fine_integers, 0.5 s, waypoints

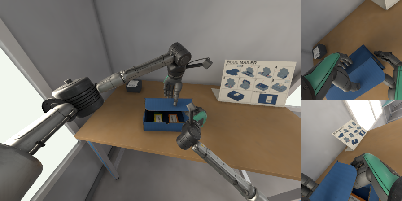R 551 -109 120, 90 28 -34, 30 -95 0, 24, tips 16 27 124, 21 66 125, 4 66 125, -13 66 121, -27 69 109. L 536 -21 179, -31 -2 -95, -95 -7 31, 68, tips 15 -5 125, 21 -88 125, 4 -88 125, -13 -83 122, -27 -84 109. Base. Camera 131 16 478, 78 15 -61, 18 -98 -2
55147,-10863,12041,-24035,-3686,-16948,2403,1551,2728,12419,2127,6633,12536,351,6629,12540,-1263,6621,12119,-2726,6877,10937,53593,-2064,17926,21293,-19700,-3173,6775,1484,-533,12468,2115,-8781,12518,430,-8836,12481,-1262,-8278,12153,-2721,-8442,10904,0,0,0

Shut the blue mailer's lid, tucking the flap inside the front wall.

53168,-10998,12755,-24060,-3786,-16803,2424,1612,2752,12420,2124,6641,12534,353,6649,12548,-1266,6632,12117,-2736,6896,10939,53552,-2062,17866,21280,-19694,-3186,6586,1480,-527,12368,2117,-8543,12533,429,-8682,12491,-1265,-8293,12151,-2799,-8475,10914,1,7,-1
